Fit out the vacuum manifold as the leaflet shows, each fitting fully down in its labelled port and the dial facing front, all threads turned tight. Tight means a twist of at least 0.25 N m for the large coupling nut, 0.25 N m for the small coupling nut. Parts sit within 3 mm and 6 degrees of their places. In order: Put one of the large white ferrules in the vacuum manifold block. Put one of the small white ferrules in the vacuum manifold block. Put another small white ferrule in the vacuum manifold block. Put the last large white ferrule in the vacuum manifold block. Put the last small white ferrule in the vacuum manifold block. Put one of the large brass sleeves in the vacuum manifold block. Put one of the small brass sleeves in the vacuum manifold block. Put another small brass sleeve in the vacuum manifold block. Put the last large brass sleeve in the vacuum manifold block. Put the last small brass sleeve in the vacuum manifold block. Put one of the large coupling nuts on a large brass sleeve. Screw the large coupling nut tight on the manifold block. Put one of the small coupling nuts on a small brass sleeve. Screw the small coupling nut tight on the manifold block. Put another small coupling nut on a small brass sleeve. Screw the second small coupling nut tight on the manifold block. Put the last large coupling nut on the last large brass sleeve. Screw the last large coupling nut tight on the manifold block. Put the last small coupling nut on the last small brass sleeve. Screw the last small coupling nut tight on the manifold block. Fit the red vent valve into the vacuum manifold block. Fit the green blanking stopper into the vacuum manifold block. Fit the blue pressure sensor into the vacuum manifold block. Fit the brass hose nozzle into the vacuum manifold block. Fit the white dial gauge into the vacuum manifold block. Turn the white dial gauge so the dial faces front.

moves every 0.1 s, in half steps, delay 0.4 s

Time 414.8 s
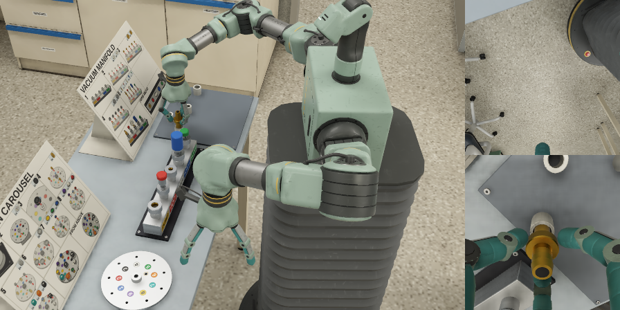C543 R455817641500600500599500512031t500477647i521512647m479512647e513743678 L492758460500600500501500600142t500582647i571459647m429459647e547676422

Ri492495497
Rm508495497
Ri492496497
R502496500
R502482500t500506498i493496497
R502460498
R502428498500496500500i493495497
R502400496500494500500t500507497i492495496m509495495
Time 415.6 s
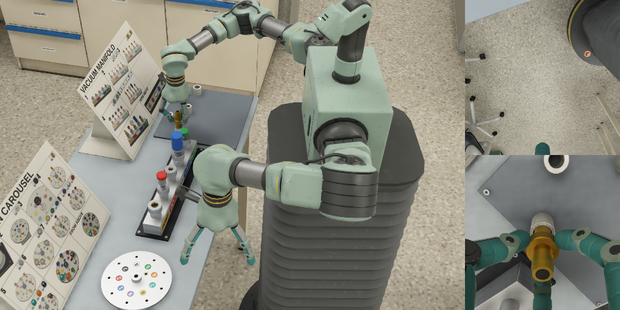C543 R455817641500600500599500512027t500478646i519511646m481511646e513743678 L492758460500600500501500600142t500582647i571459647m429459647e547676422

R503382490500490500500t500506498i493496497m508496497
R502376480500486500500
R502382468500484500500t500507497i491495496m509494496
R499390456500482500500t500508497
R497402441500484498500t500507497i492495496
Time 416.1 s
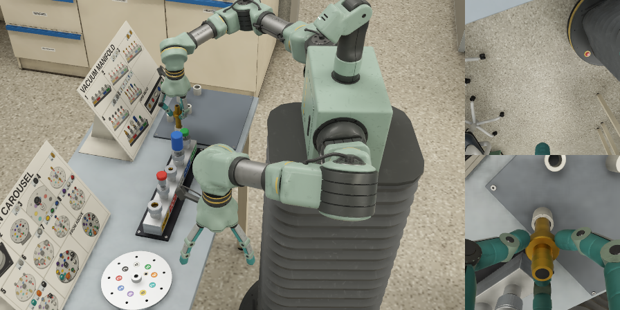C543 R455809640500600501599500514027t500478646i519511646m481511646e513739678 L492758460500600500501500600142t500582647i571459647m429459647e547676422

R495410425500484498500m508495496
R494426415500484500500
R494440405500484500500
R493456392500482500500
R493468380500482500500
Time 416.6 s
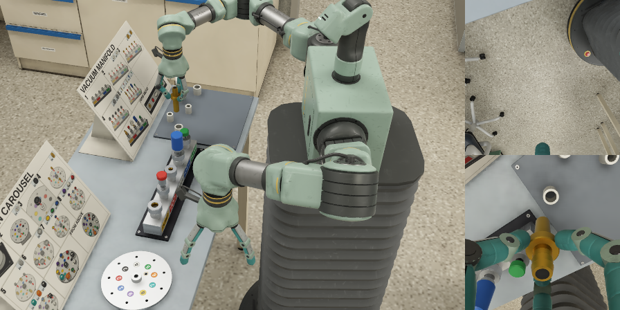C543 R454787634499600500597501524027t500478646i519511646m481511646e511729677 L492758460500600500501500600142t500582647i571459647m429459647e547676422

R492478370500480500500
R492488364498480500500
R491492358498480500500
R491496356498480500500
R491496356500480500500
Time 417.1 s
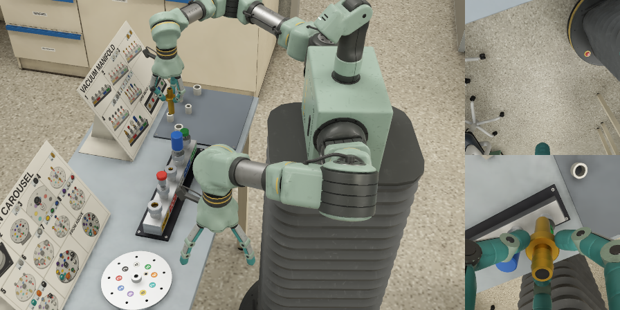C543 R452776615500600501594500535027t500478646i518511646m481511646e499723667 L492758460500600500501500600142t500582647i571459647m429459647e547676422

R491496356500480500500
R491498358500480502500
R491498358498480502500
R491502358498480502500
R491506360500478500500
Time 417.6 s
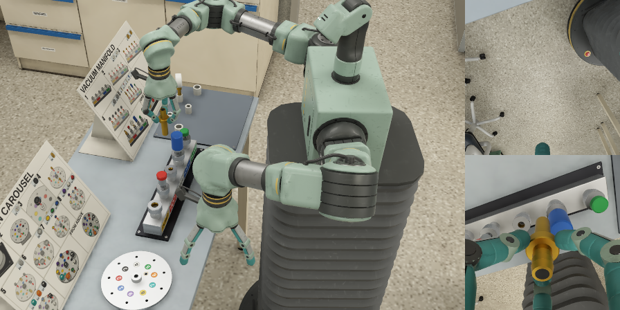C543 R449775587500600500588500548027t500478646i518511646m481511646e485721648 L492758460500600500501500600142t500582647i571459647m429459647e547676422

R492514366500480500500
R493522376500480500500
R496536399498484502500
R497546427498486502500e493540423
R499562458
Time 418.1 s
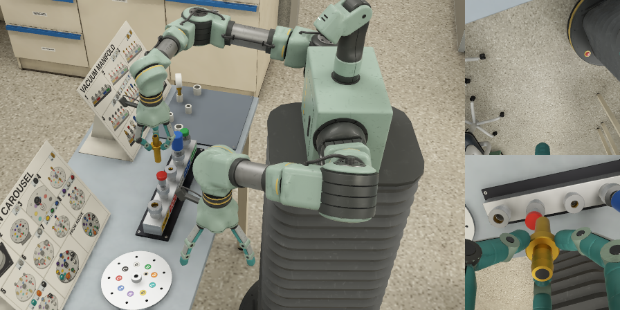C543 R447775561500600500581500558027t500478646i518511646m481511646e475721623 L492758459500600500501500600142t500582647i571459647m429459647e547676422

R500572482
R503570494
R502558500
R504536502
Ri492496497m508494496
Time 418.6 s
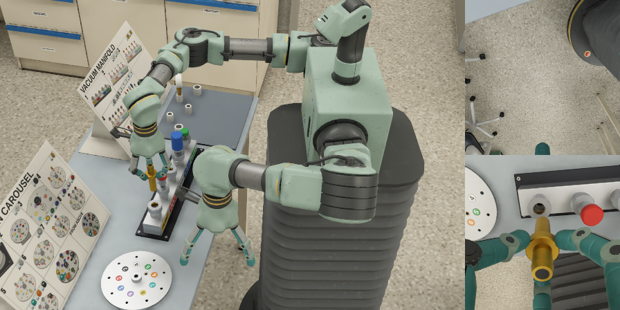C543 R445783539500600500573500568027t500478646i518511646m481511646e473725604 L492759459500600500501500600142t500582647i571459647m429459647e547676422

R504504502
hold
hold
hold
hold
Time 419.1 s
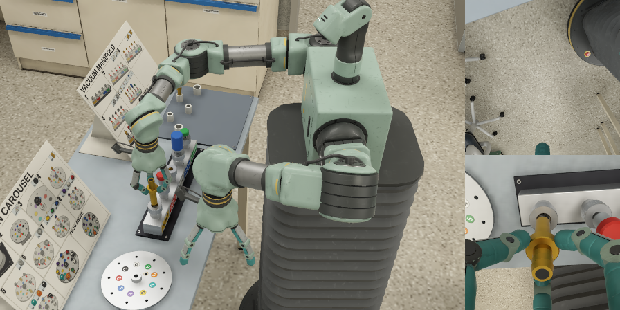C543 R445794538500600500573500568027t500478646i518511646m481511646e473733603 L492758459500600500501500600142t500582647i571459647m429459647e547676422

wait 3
R504496502502500502500
R506502503501500504500i493495497m508495496
R506506503t500506498
R506508503501500504500
R504510502
R504510502
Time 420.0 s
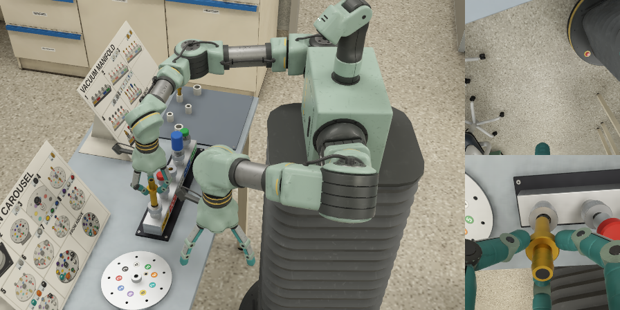C543 R445795538499600500573500568027t500478646i518511646m481510646e473733603 L492758459500600500501500600142t500582647i571459647m429459647e547676422

R504510502
R502510502
R502510502i493496497m507495497
R502510502
R504510502
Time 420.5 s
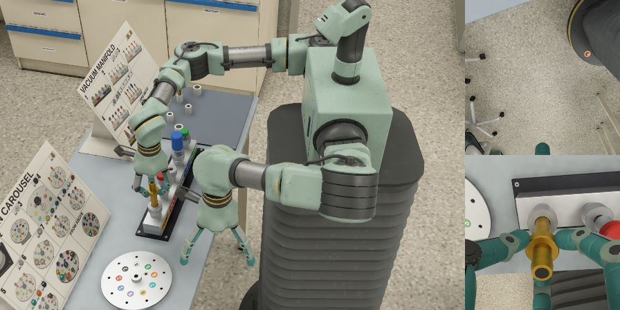C543 R445797538497600501573501568027t500478646i519511646m481510646e473734603 L492758459500600500501500600142t500582647i571459647m429459647e547676422

R504510502i494496497m507496497
R504510502
R502510502
R502510502
R502512502
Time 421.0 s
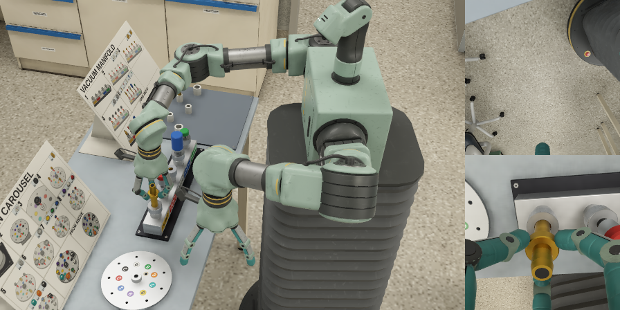C543 R445800538497600501573501568027t500478646i519511646m481510646e473736603 L492758459500600500501500600142t500582647i571459647m429459647e547676422

R504512502
R504512502
R504510502
R502510502
R502510502
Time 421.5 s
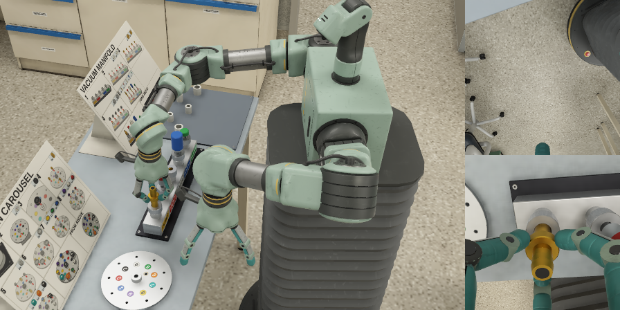C543 R445803538497600501573501568027t500478646i519511646m481511646e473738603 L492758459500600500501500600142t500582647i571459647m429459647e547676422

R502510502
R502510502
R502510502
R502508502
hold
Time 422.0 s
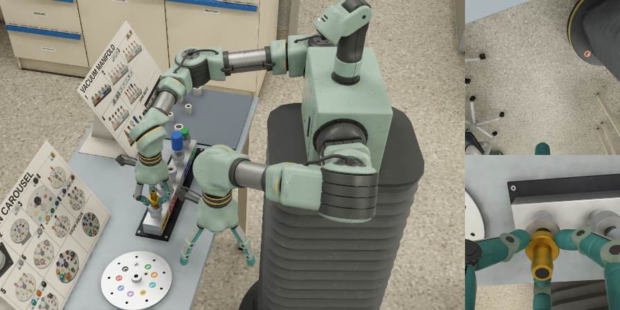C543 R445806538497600501573501568027t500478646i519511646m481511646e473740603 L492758459500600500501500600142t500582647i571459647m429459647e547676422

hold
R502496502t500507497i492496497m507494497
hold
hold
hold
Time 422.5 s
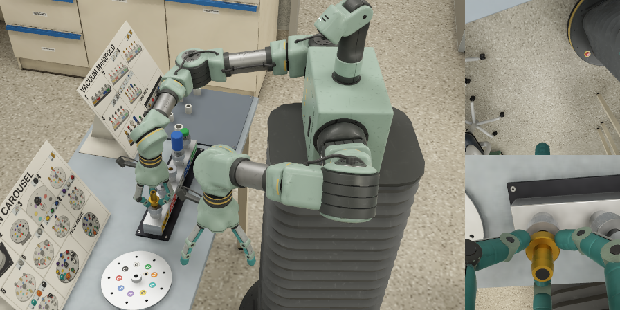C543 R445807538497600501573501568027t500478646i519511646m481511646e473741603 L492758459500600500501500600142t500582647i571459647m429459647e547676422

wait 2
R504498502t500504498i496497498m504497498
Rt500501500i499500500m501500500
Rt500499500i501501500m499501500
Rt500497500i502501500m498501500
Rt500496500i503502500m497502500
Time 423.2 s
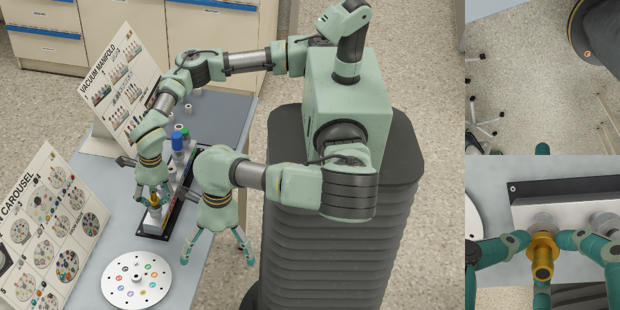C543 R445807538497600501573501568027t500479646i518511646m481511646e473741603 L492758459500600500501500600142t500582647i571459647m429459647e547676422

hold
Ri502501500m497501500
Rt500499500m498501500
Rt500499500i502500500
Rt500499500
R502490502
R502472502
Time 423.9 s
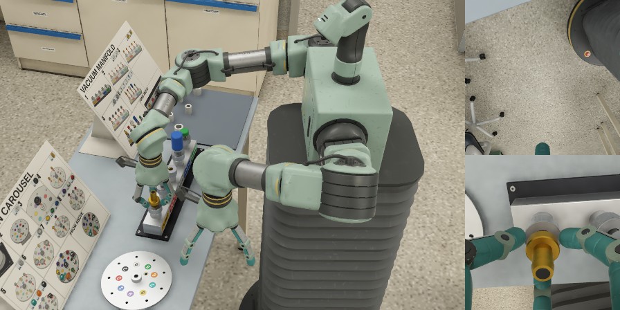C543 R445807538497600501573501568037t500474646i522514646m477513646e473741603 L492758459500600500501500600142t500582647i571459647m429459647e547676422

R502450502t500494500i505503500m495503500
R503426504
R504414515500504500500
R506416533500506500500
R505426559500510498500
R508440586498512498500
R507452610498514498500
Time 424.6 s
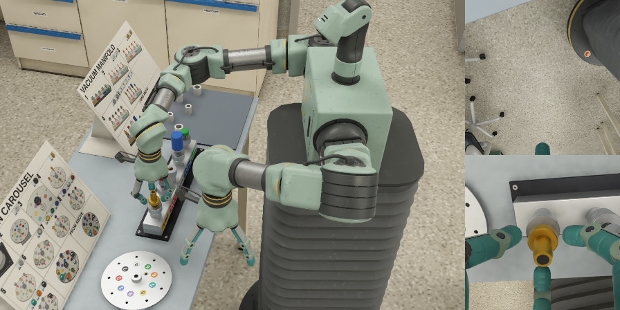C543 R445801538497600501573501568046t500468646i527515646m473515647e473737603 L492758459500600500501500600142t500582647i571459647m429459647e547676422

R508466628498516500500
R509476640500516500500
R510486646500518500500e535502627
R512492649500518498500
R512496649500518498500
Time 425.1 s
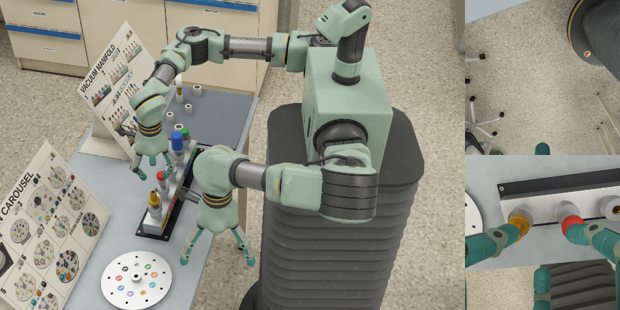C543 R446788550498600501577501563050t500467646i529516646m471516647e474728615 L492758459500600500501500600142t500582647i571459647m429459647e547676422

R510496648500516498500
R510498648500516498500
R510496650500516500500
R510498650500518500500
R510498650500518500500
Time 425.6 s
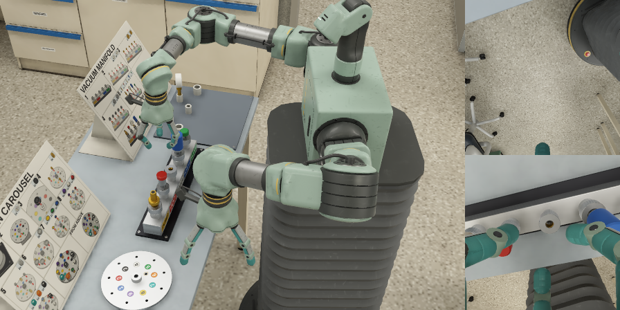C543 R447785575498600500584502555050t500467646i529516646m471516647e481727641 L492758459500600500501500600142t500582647i571459647m429459647e547676422

R512498649500518500500
R512498649500518498500
R510498648500518498500
R510498648500518498500
R510498648500516500500
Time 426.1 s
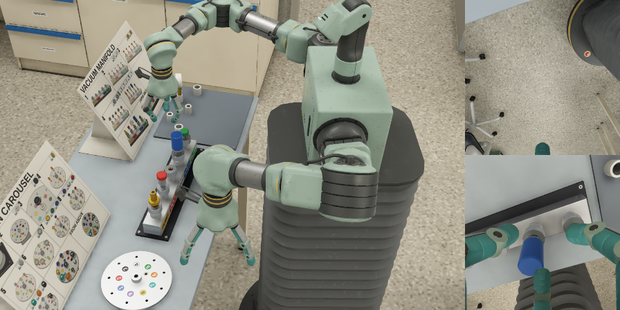C543 R449785604498600500589501545050t500467646i529516646m471516647e494726662 L492758460500600500501500600142t500582647i571459647m429459647e547676422

R510498648500516500500
R510498648500518500500
R510500648500518500500
R510504648502518500500
R511512644502516500500
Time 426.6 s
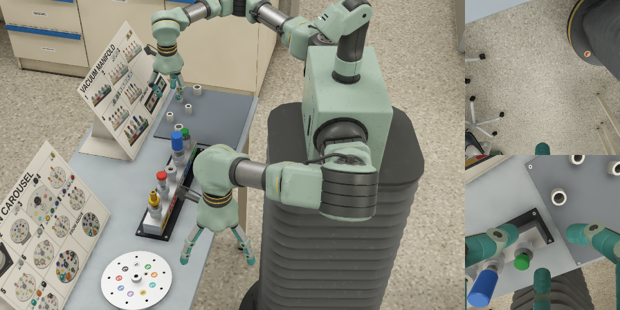C543 R451785636499600500595501533050t500467646i529516646m471516647e510726676 L492758460500600500501500600142t500582647i571459647m429459647e547676422

R509522636502516500500
R509532622500516500500
R508542600500514500500
R507548573500512500500
R505548545502508500500
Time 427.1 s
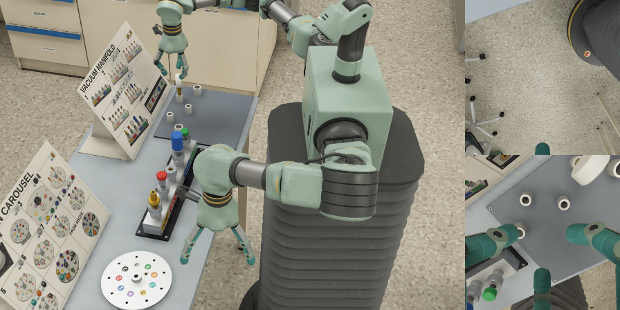C543 R453786666500600500598501521050t500467646i529516646m471516647e521726684 L492758460500600500501500600142t500582647i571459647m429459647e547676422

R503540523502506500500
R503526508
hold
hold
hold
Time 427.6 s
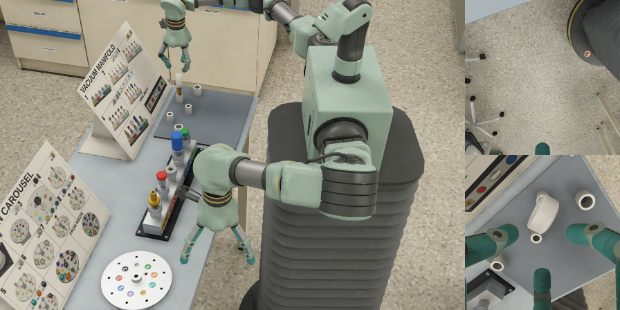C543 R454794685500600499599500512050t500467646i529516646m471516647e524729685 L492758460500600500501500600142t500582647i571459647m429459647e547676422

hold
hold
hold
R502496496
R503496494
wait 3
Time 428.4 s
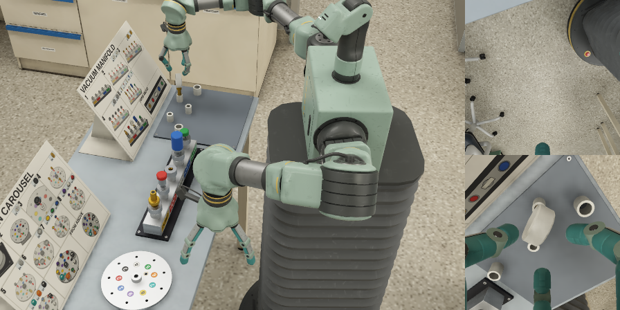C543 R454798686500600500599500511050t500467646i529516646m471516647e524731685 L492758460500600500501500600142t500582647i571459647m429459647e547676422

R502512498
R502526498
R502536498
R502538500500498500500
R502536500
R502534498
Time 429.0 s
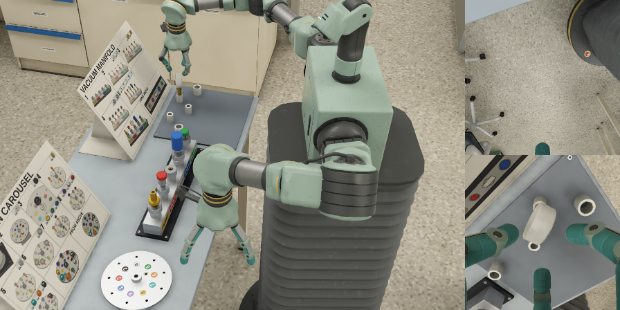C543 R454798686500600500599500511050t500467646i529516646m471516647e524731685 L492758460500600500501500600142t500582647i571459647m429459647e547676422

R502530498
R502524498t500504500i497499500m504498500
R502518498t500512500i490495500m510494500
R502512498m510494500
Rt500502499i498499499m503499499
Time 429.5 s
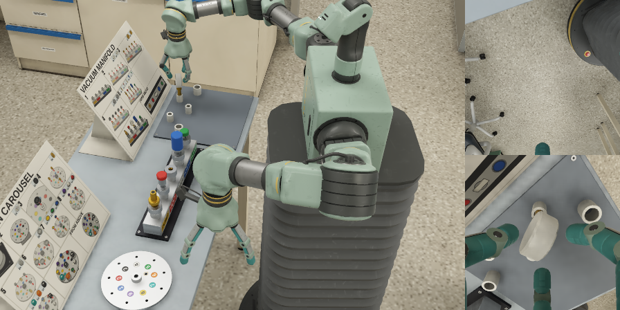C543 R454806686500600500599500511050t500467646i529516646m471516647e524734685 L492758460500600500501500600142t500582647i571459647m429459647e547676422

R502502500t500507497i490494496m511494495
R502500500t500515493i482489491m518489490
Rt500521491i476486487m524485486
Rt500520490i483487489m517487489
Rt500521490i487488490m514487490
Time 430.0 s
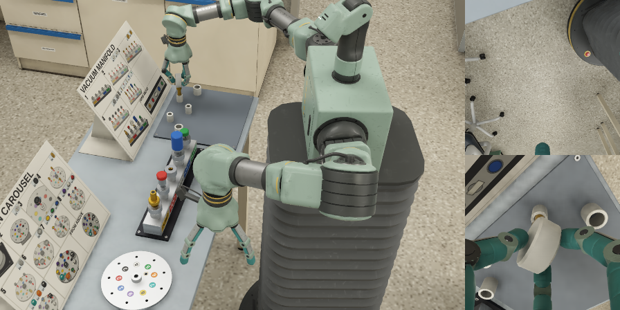C543 R454810685500600500599500512032t500476647i521513646m479512647e523736684 L492758460500600500501500600142t500582647i571459647m429459647e547676422

Rt500520491i491489493m510489492
Rt500518492i493490494m508489494
R504494499t500517493i494491495m506490495
R504478499i495491496
R502456498t500516494m505491496
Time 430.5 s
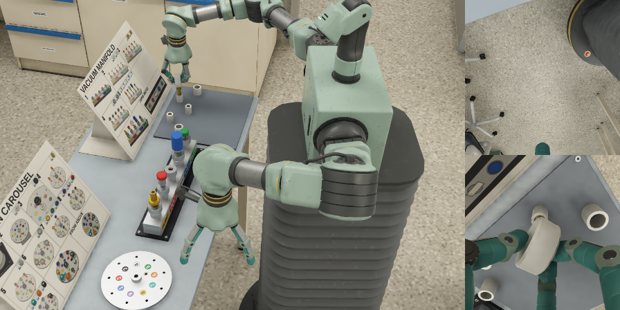C543 R454810686500600500599500512014t500478646i507510641m494510641e523736684 L492758460500600500501500600142t500582647i571459647m429459647e547676422

R502422498500502500500t500515494i496492496m504491496
R502394496500504500500t500514494i497492497m503491497
R503374488500506500500t500513495i499493498m502492498
R504364480500508500500t500512495i500494498m501493498
R504370470500508500500t500511496i501495499m500494499
R503378462500508500500t500510496i501495500m499494499
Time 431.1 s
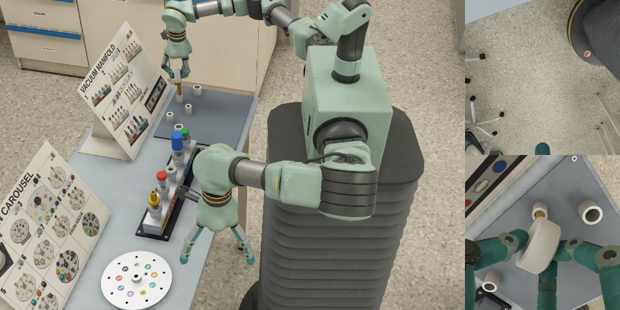C543 R454803686500600500599500511015t500477646i507510641m493510642e524734685 L492758460500600500501500600142t500582647i571459647m429459647e547676422

R502392450500508498500m498494500
R503404440i501496500m498495500
R505418428500506500500t500509496i502496500m498495500
R504428418500506500500m497495500
R505442406500508500500t500508497i503497500
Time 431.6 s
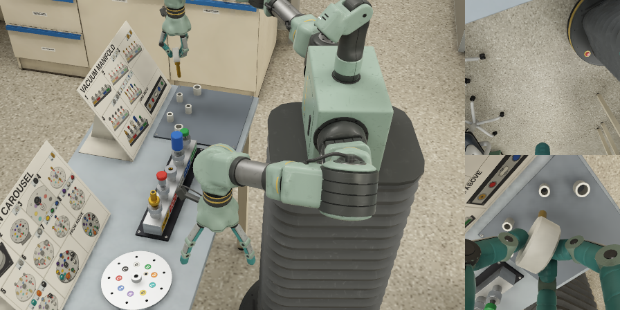C543 R454781682499600500600501507016t500477647i508510642m493510642e525725686 L492758460500600500501500600142t500582647i571459647m429459647e547676422

R505454394500508500500m497496500
R504468384500508500500
R505478374500508500500i502496500m498496500
R505486362500510500500t500509496i501495499m500495499
R506492354500510500500t500510496i500495499m501495499
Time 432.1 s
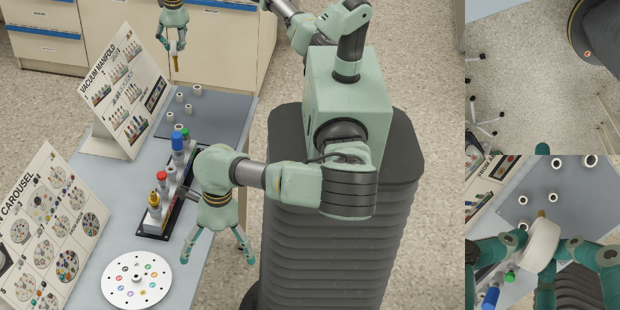C543 R454764666500600500600500501017t500477647i509510642m492510642e522718684 L492758460500600500501500600142t500582647i571459647m429459647e547676422

R506496350498510500500i499495499
R506496350498510500500
R506498350498510500500
R506498350500510500500
R507500348500510500500
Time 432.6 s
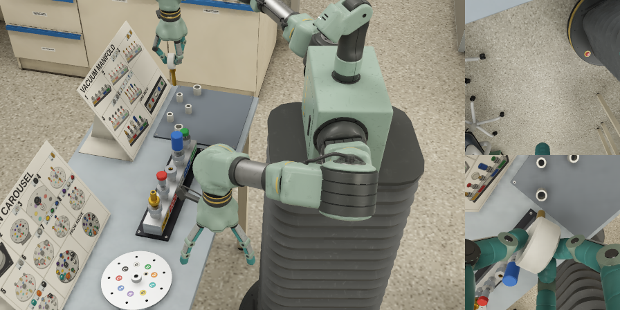C543 R454761640500600501600500495017t500477647i509510642m492510642e514717678 L492758460500600500501500600142t500582647i571459647m429459647e547676422

R506502350500510500500i500496499m499496499
R506510354498508500500
R507520360498508500500
R507532374498508500500
R505544390498508500500
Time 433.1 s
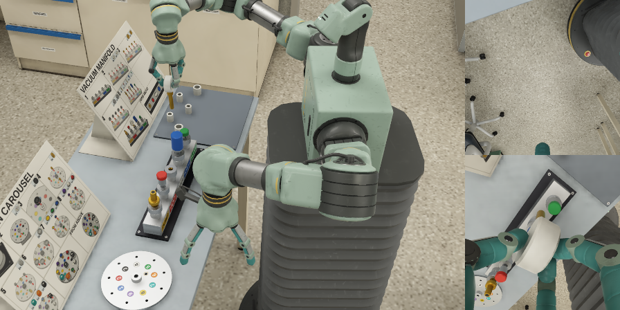C543 R454761610500600501599500488017t500477647i509510642m492510642e499717666 L492758460500600500501500600142t500582647i571459647m429459647e547676422

R505556408498508500500i499496499m501495499
R505568426500508500500
R505580446500506502500
R503586462500506502500
R503580478
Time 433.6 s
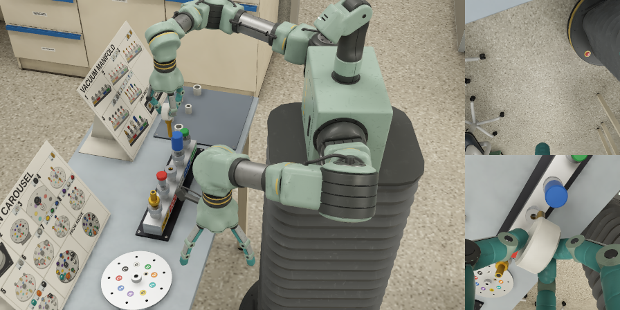C543 R455766586500600501599500483017t500477647i509510642m492510642e485721648 L492758459500600500501500600142t500582647i571459647m429459647e547676422

R503564488498504500500
R502540496i500496499m500496499
hold
hold
R504500502
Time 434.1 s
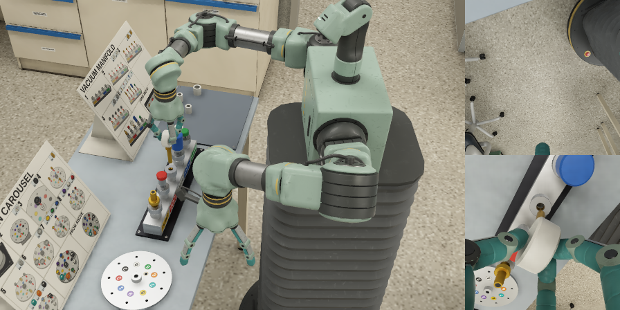C543 R455782575500600501598500479017t500477647i509510642m492510642e480732639 L492758459500600500501500600142t500582647i571459647m429459647e547676422

R504498502500500502500
hold
hold
hold
R503500504492500501500
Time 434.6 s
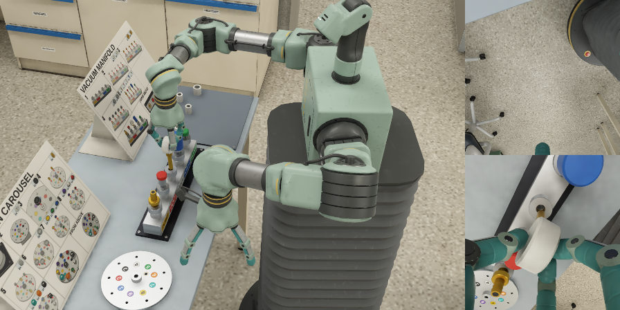C543 R455787574500600500597500478017t500477647i509510642m492510642e480736639 L492758459500600500501500600142t500582647i571459647m429459647e547676422

R505506505486500500500
R505510505486500500500
R505510505
R504510502
R502510502
R502514502
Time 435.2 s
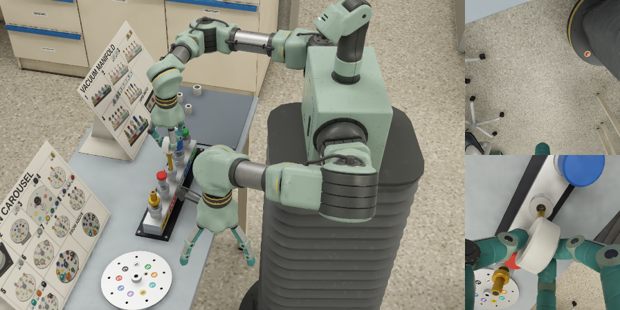C543 R455788574500600497597500478017t500477647i509510642m492510642e481737641 L492758459500600500501500600142t500582647i571459647m429459647e547676422

R502498502t500510496i499496499m501496499
Rt500511496i498495499m502495499
hold
hold
Ri498495498
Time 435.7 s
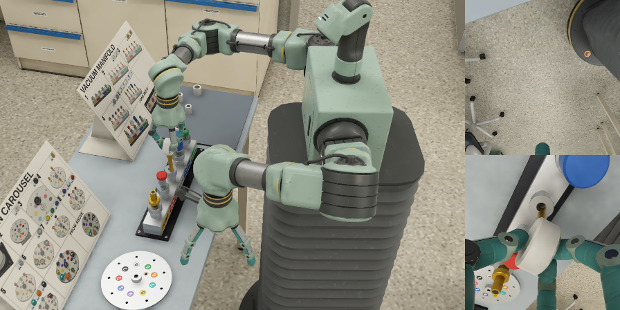C543 R455789574499600493597499478017t500477646i509510642m492510642e483740643 L492758460500600500501500600142t500582647i571459647m429459647e547676422

hold
hold
R504496502t500509496i500496499m500496499
R504492502t500508497m499496500
Ri501497500
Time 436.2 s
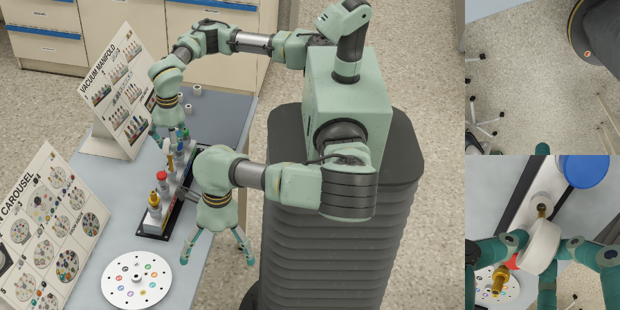C543 R455789574499600493597499478016t500477646i508511642m492511642e482740643 L492758459500600500501500600142t500582647i571459647m429459647e547676422

R504492502m499497500
Rt500507497
hold
Rm498497500
Ri501497500
hold
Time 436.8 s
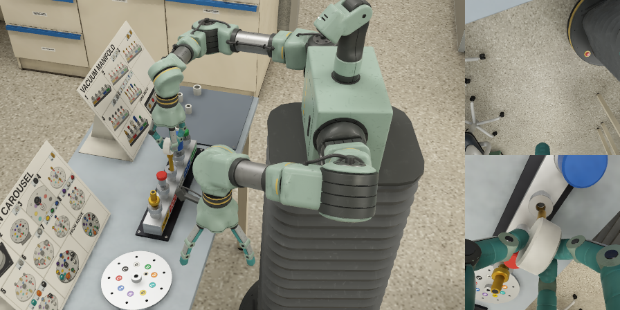C543 R455789574500600493597499478017t500477646i509511643m492511643e482739643 L492758459500600500501500600142t500582647i571459647m429459647e547676422

Rm499497500
hold
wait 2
R503496504
hold
hold
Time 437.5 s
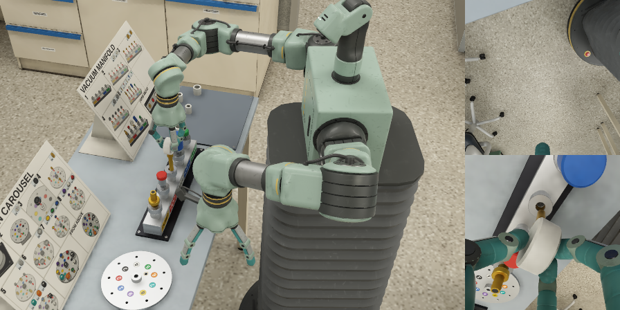C543 R455789574499600493597499478018t500477646i509511643m491511643e482739643 L492758459500600500501500600142t500582647i571459647m429459647e547676422

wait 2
R502500502500502502500
R502506500
R502510500t500506498i500497499
R502512500
R502512500
R502516500m500496499
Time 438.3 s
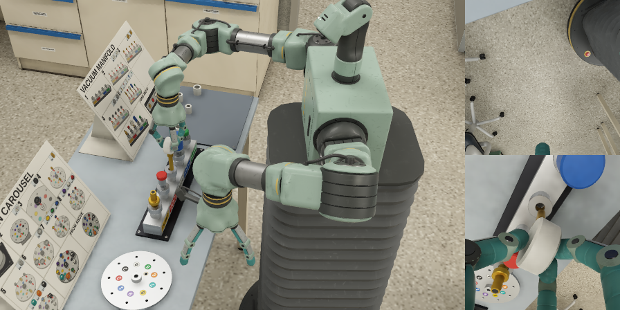C543 R455789575499600493597499477018t500477646i509511643m492511643e483739643 L492758459500600500501500600142t500582647i571459647m429459647e547676422

R502496502t500508497i502495500m499494499
hold
hold
Rm499495500
hold
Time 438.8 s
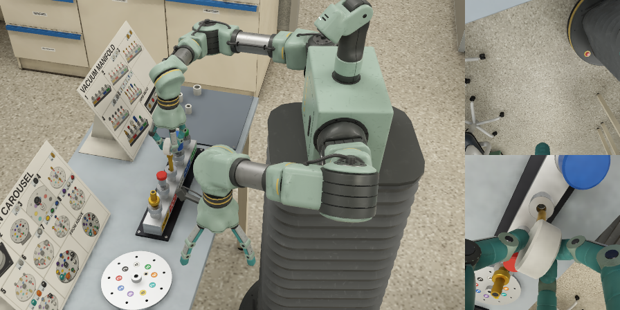C543 R455791574498600493597500477017t500477646i509511642m492511643e483741643 L492758459500600500501500600142t500582647i571459647m429459647e547676422

hold
R504494502
R504492502500498498500
R504492500
hold
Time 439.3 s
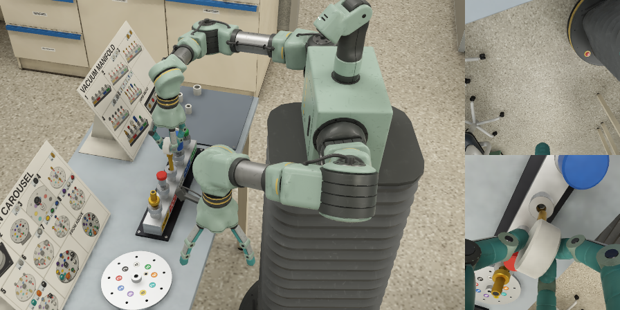C543 R455790574499600493597500477018t500477647i509511642m491511643e483740643 L492758459500600500501500600142t500582647i571459647m429459647e547676422

Rt500508497i502497500m498496500
hold
hold
R502498500
R502502500i501496500m499495499
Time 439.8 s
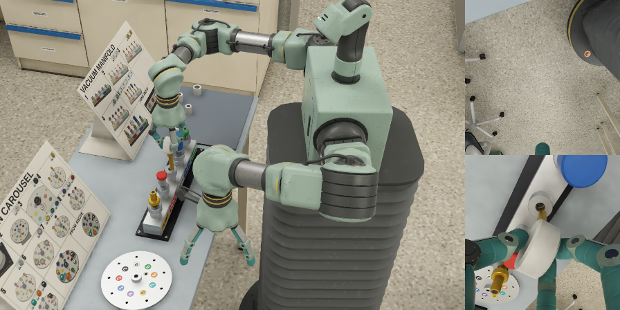C543 R455789574500600493597499478018t500477647i509511642m491511643e482739643 L492758459500600500501500600142t500582647i571459647m429459647e547676422

R502508500
R502510502
R502512502
R502512502
R504516502
R502496502
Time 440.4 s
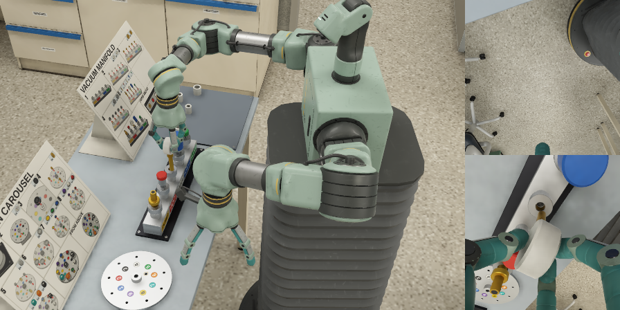C543 R455789574500600493597499478018t500477647i510511643m491511643e482740642 L492758459500600500501500600142t500582647i571459647m429459647e547676422

Ri500495499
hold
hold
hold
hold
